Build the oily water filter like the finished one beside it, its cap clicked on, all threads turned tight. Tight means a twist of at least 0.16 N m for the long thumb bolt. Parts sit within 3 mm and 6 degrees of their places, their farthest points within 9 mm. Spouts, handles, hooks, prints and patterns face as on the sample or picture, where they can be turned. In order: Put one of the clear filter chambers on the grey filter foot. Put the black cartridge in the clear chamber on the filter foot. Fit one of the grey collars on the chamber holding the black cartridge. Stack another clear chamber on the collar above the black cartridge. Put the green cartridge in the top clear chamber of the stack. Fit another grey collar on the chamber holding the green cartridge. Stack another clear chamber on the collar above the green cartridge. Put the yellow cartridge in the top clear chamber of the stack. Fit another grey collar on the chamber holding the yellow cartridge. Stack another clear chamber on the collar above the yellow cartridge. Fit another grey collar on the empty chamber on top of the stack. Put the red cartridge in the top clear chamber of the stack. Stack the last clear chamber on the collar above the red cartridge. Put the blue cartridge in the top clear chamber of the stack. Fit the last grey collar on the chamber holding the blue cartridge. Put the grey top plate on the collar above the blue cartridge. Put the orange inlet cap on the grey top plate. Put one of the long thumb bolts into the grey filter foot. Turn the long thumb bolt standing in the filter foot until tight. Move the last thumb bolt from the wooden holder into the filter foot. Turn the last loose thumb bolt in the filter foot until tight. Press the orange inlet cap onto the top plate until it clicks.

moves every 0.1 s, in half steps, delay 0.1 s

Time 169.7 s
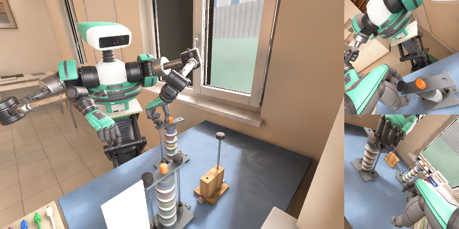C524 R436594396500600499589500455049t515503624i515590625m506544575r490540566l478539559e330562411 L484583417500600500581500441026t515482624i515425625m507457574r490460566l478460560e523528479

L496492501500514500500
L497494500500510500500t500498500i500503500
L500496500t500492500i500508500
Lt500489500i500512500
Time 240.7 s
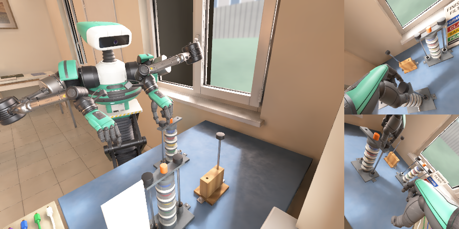C524 R436594396500600499589500455049t515503624i515590625m506544575r490540566l478539559e330562411 L487582414500600500416500555018t515477625i515430626m506457574r490459566l479461559e526522488

Lt501494498i501509497m500500499r500500499l500500499
L500500500500504500500t501488496i502516495m500500497r500500497l500500497
L500498500500526500500t501482495i502518494
L500498500499554501500i502517495m500500497r500500497
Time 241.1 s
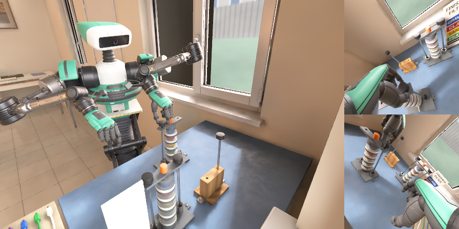C524 R436594396500600499589500455049t515503624i515590625m506544575r490540566l478539559e330562411 L487582414500600500417500556015t515475624i515433625m506456573r490459564l479461558e527522489

L501498501499584501500m500500497r500500497l501499498e536526576
L500496503497604500500i503517495m500500497l501499498
L500496503496610501500m500500497r500500497l501499498
L501496501496606501500m500500497l500500498
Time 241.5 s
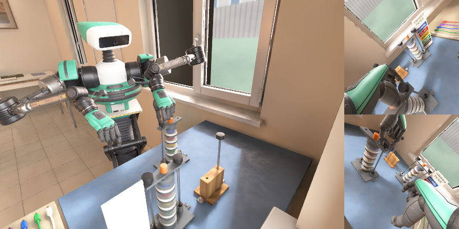C524 R436594396500600500589500455049t515503624i515590625m506544575r490540566l478539559e330562411 L487582414500600501458499591015t515475624i515434625m507456569r490459561l479460555e533527502

L503498500496602501500m500500497r500499497l500500498e512526549
L503498497497598500500
L503496497497596500500m500500497l500499498
L501498499499596501500r499499498
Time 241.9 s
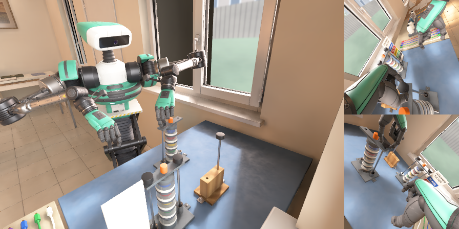C524 R436594396500600499589500455049t515503624i515590625m506544575r490540566l478539559e330562411 L487583415500600500522500598015t515475624i515434625m507456566r490459558l479460553e536533512

L503500500500596500500e498526459
L501500499500602500500m500499499r499499499l500499499
L500500500501610501500
L500498500500616500500
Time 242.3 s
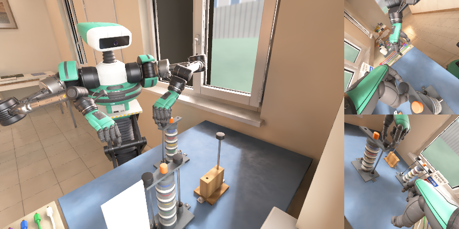C524 R436594396500600500589500455049t515503624i515590625m506544575r490540566l478539559e331563411 L488583414501600500584499554015t515475624i515434625m507456563r490458556l478458551e536538504

L499500501500614500500e465504405
L499500501500598500500
L500500500500576500500
L500502500500544497500
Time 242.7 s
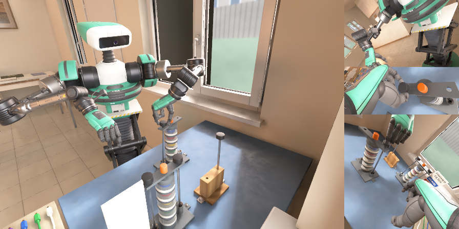C524 R436593396500600499589500455049t515503624i515590625m506544575r490540566l478539559e331562411 L487582414499600500598501479015t515475624i515434625m507455563r490458556l478458551e530540486

hold
hold
hold
Lt503482495r500499500
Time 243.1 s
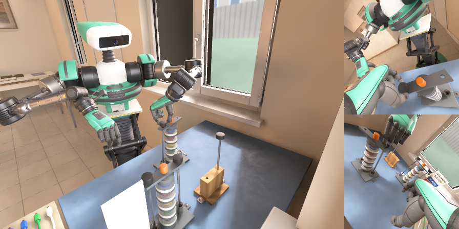C524 R436594396500600499589500455049t515503624i515590625m506544575r490540566l478539559e331562411 L487582414499600500592501460015t515475624i515434625m507455563r490458556l478458551e527540481

Lt501489498i501510498
Lt500498500i500502500r500501500
L501500501t500501500i500499500r500501500
Lt500501500i500499500
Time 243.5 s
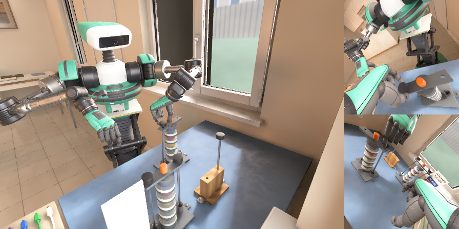C524 R436594396500600499589500455049t515503624i515590625m506544575r490540566l478539559e330562411 L487582414500600500592500461016t515476625i515434625m507455563r490457556l478458551e527540481

Lt500502500i500498500
Lt500502500i500498500
L500500500500492500500t500505500i500493500m500501503r500501502l500501502
L500498500500474500500m500501507r500501503l500501503e512494522
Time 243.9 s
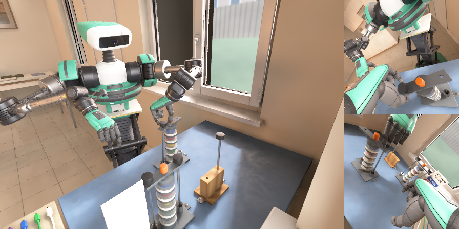C524 R436594396500600499589500455049t515503624i515590625m506544575r490540566l478539559e330562411 L487582414500600500592500461020t515478625i515431625m507455563r490458556l478458551e527540481

L500498500500456500500m500502507r500501507l501502506
L500498500500442500500m500500506r500501506l500501504
L500498500500440500500m500500505l500500503
L499498501499452501500r500500502l500500502e518494543
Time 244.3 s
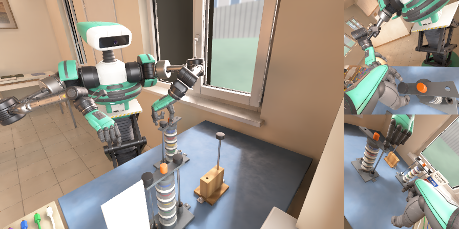C524 R436594396500600500589500455049t515503624i515590625m506544575r490540566l478539559e330562411 L488582414500600500599500487026t514482625i515425625m507457570r490460562l478460556e530540488

L500498500499472501500r500500502
L500498500500488500500r500500502
hold
Lr500500501l501501501
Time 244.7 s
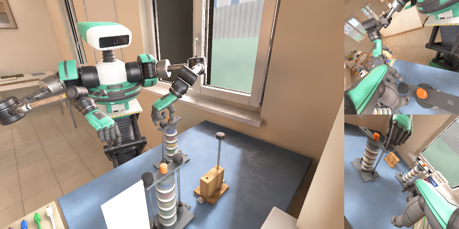C524 R436594396500600499589500455049t515503624i515590625m506544575r490540566l478539559e330562411 L487582414500600500599500512026t514482625i515425625m507457574r490460565l478460558e533539494

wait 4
L500500500
L501500499t500496500i500503500
L501500499500498500500t500491500i500508500
Lt500487500i500512500
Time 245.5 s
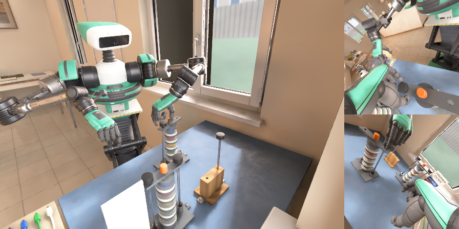C524 R436594396500600499589500455049t515503624i515590625m506544575r490540566l478539559e330562411 L488582414500600500599500511024t515480625i515426625m507457574r490460566l479461559e533539494

Lt501496499i501504499
Lt502486496i502514496m500500498r500500498l500500499
Lt503474490i504526490m500500497r500500497l500500497
L499498501500504500500t504466486i505532486m500500497l501500497
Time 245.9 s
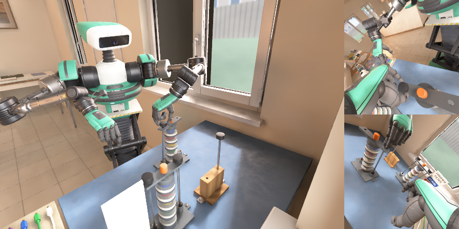C524 R436594396500600499589500455049t515503624i515590625m506544575r490540566l478539559e330562411 L488582414500600500599500512014t515474624i515432625m507457573r490460565l479461559e533539494

L499498501500526500500t503468487m500500497r500500497
L500498500500550500500t503468487i506533486m500500497r500500497l501499498
L500500500500564500500m500500497l501499498
L500500500500562500500m500500497r500500497l500500498e474498448
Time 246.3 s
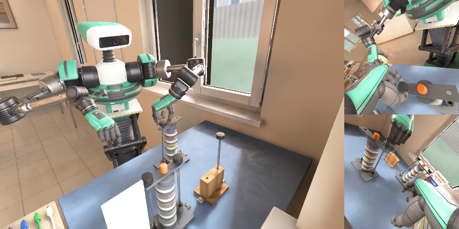C524 R436594396500600499589500455049t515503624i515590625m506544575r490540566l478539559e330562411 L488582414500600500599500489013t514472624i516432625m507457569r490460561l479460555e531539489

L500500500500540500500t505468487m500500497l500500498
Lm500500497r500499497l500500498
hold
Lm500499498r500499498l500499498
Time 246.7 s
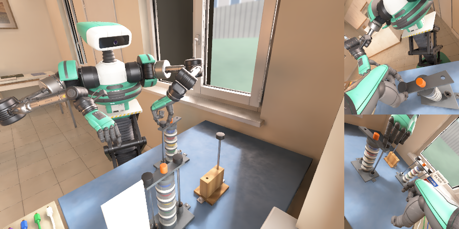C524 R436594396500600499589500455049t515503624i515590625m506544575r490540566l478539559e331562411 L488582414500600500594501466013t514472624i515432625m507457565r490460558l479460553e528539482

hold
hold
Lm500499499r500499499l500499499
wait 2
Lt502483495i502518495
Lt501500500i500501500r500501500
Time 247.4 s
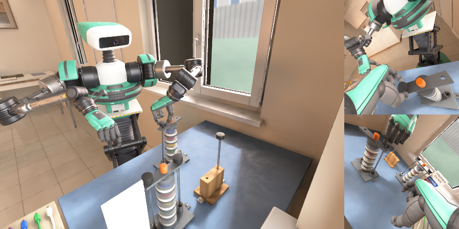C524 R436594396500600499589500455049t515503624i515590625m506544575r490540566l478539559e331562411 L488582414500600500594500466014t514472624i515432625m507455563r490458556l478458551e528539482

Lt500501500i500499500
Lt500501500i501499500
Lt500501500i501498500
L500500500500496500500t500502500i500498500
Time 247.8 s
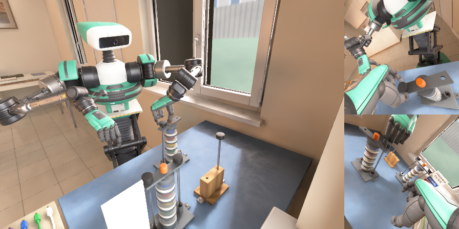C524 R436594396500600499589500455049t515503624i515590625m506544575r490540566l478539559e331562411 L488582414500600500594500466017t515475624i515430625m507455563r491459556l478458551e528539482

L500498500500480500500t500509500i500493500m500501504r500500503l501502502
L499498501500462500500t500507500m500501506r500501504l501502506
L500498503500444500500i500497500r500500507l500501504
L501498501500436500500m499500506l500501503e524492556
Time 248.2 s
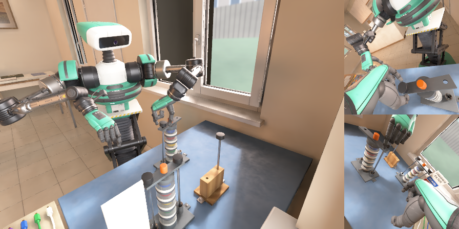C524 R436594396500600500589500455049t515503624i515590625m506544575r490540566l478539559e330562411 L488582414500600501598500479026t514481624i515424625m507456566r491460559l479460553e529540485

L500498500500448500500t501500500m499500505r500501503l500500502
L499498501500466500500m500501504r499500502
L499500501499484501500m500500502r499500502l500500502
Lm500500501l500500502
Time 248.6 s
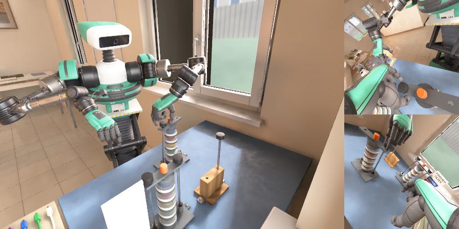C524 R436594396500600499589500455049t515503624i515590625m506544575r490540566l478539559e330562412 L488582414500600501599500515027t515482624i515424625m506456573r490460564l479460557e533539494

L501500499500500500500m500500501
L500500500r500500501l500500501
Ll501500501
hold
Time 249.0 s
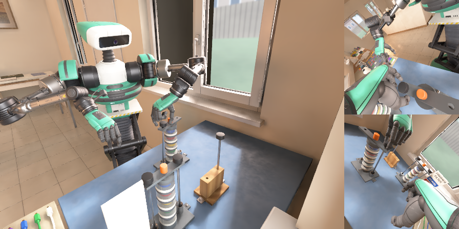C524 R436594396500600499589500455049t515503624i515590625m506544575r490540566l478539559e330562412 L488582414500600500598500518027t515482624i515424625m506457574r490460566l478461559e533539495

hold
hold
L499500499t500498500i500502500
L499500499500498500500t500492500i500508500
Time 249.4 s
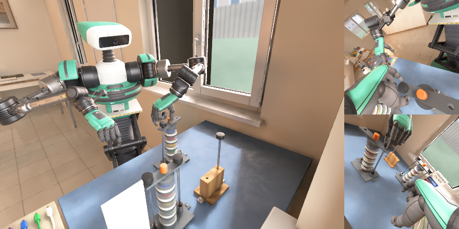C524 R436594396500600499589500455049t515503624i515590625m506544575r490540566l478539559e330562411 L488582414500600500598500518027t515482624i515424625m506457574r490460566l479461559e533539495

Lt500488500i500511500
Lt500489500i500511500
Lt500498499i500503499
Lt501486496i502515495m500500498r500499498l500500499
